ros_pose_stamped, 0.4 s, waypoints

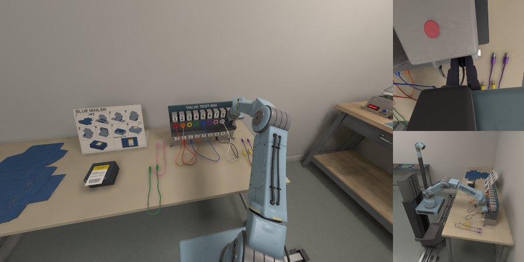R 754 -194 153, 45 0 -89, 0 -100 0, 11. Base. Camera 25 170 671, 78 -14 -61, -17 -99 0
pose: {position: {x: 0.7542, y: -0.1935, z: 0.1525}, orientation: {x: -0.973, y: 0.001, z: -0.230, w: 0.002}}
gripper: {position: 0.0114}
base: {forward: 0.0000, left: 0.0000, turn_left: 0.000}

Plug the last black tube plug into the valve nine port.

pose: {position: {x: 0.7767, y: -0.1923, z: 0.1518}, orientation: {x: -0.973, y: 0.000, z: -0.231, w: 0.001}}
gripper: {position: 0.0021}
